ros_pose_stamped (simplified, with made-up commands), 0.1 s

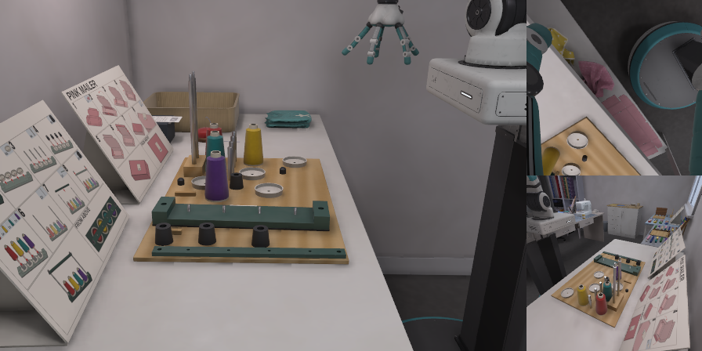R 191 -433 293, 0 0 -100, 0 100 0, 158, tips 0 -90 147, 108 -35 134, 53 73 147, -53 73 147, -108 -35 134. Base. Camera 562 1058 471, -1 -94 -35, -100 1 1
pose: {position: {x: 0.1914, y: -0.4334, z: 0.2932}, orientation: {x: 0.000, y: -1.000, z: -0.001, w: 0.000}}
gripper: {position: 0.1581}
thumb: {thumb_x: 0.0000, thumb_y: -0.0899, thumb_z: 0.1467}
index: {index_x: 0.1079, index_y: -0.0348, index_z: 0.1337}
middle: {middle_x: 0.0528, middle_y: 0.0728, middle_z: 0.1467}
ring: {ring_x: -0.0528, ring_y: 0.0728, ring_z: 0.1467}
little: {little_x: -0.1079, little_y: -0.0348, little_z: 0.1337}
base: {forward: 0.0000, left: 0.0000, turn_left: 0.000}

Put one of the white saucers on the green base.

pose: {position: {x: 0.1942, y: -0.4317, z: 0.2941}, orientation: {x: 0.000, y: -1.000, z: 0.000, w: 0.000}}
thumb: {thumb_x: 0.0000, thumb_y: -0.0864, thumb_z: 0.1467}
index: {index_x: 0.1127, index_y: -0.0368, index_z: 0.1289}
middle: {middle_x: 0.0508, middle_y: 0.0703, middle_z: 0.1467}
ring: {ring_x: -0.0508, ring_y: 0.0703, ring_z: 0.1467}
little: {little_x: -0.1127, little_y: -0.0368, little_z: 0.1289}
base: {forward: -0.0001, left: 0.0001, turn_left: 0.000}
